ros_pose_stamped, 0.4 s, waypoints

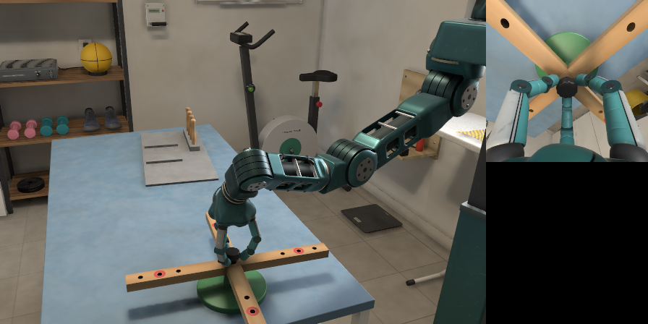R 177 578 101, 0 0 -100, -100 5 0, 31, tips 0 -24 153, 21 12 153, -20 12 153. Base. Camera -493 1038 673, 74 -54 -40, -58 -81 2
pose: {position: {x: 0.1765, y: 0.5782, z: 0.1006}, orientation: {x: -0.688, y: 0.726, z: -0.002, w: 0.000}}
gripper: {position: 0.0309}
thumb: {thumb_x: 0.0000, thumb_y: -0.0240, thumb_z: 0.1529}
index: {index_x: 0.0209, index_y: 0.0121, index_z: 0.1526}
middle: {middle_x: -0.0200, middle_y: 0.0116, middle_z: 0.1532}
base: {forward: 0.0000, left: 0.0000, turn_left: 0.000}

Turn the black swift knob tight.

pose: {position: {x: 0.1761, y: 0.5778, z: 0.0998}, orientation: {x: -0.871, y: 0.491, z: -0.001, w: -0.001}}
gripper: {position: 0.0391}
thumb: {thumb_x: 0.0000, thumb_y: -0.0282, thumb_z: 0.1528}
index: {index_x: 0.0239, index_y: 0.0138, index_z: 0.1526}
middle: {middle_x: -0.0231, middle_y: 0.0134, middle_z: 0.1531}
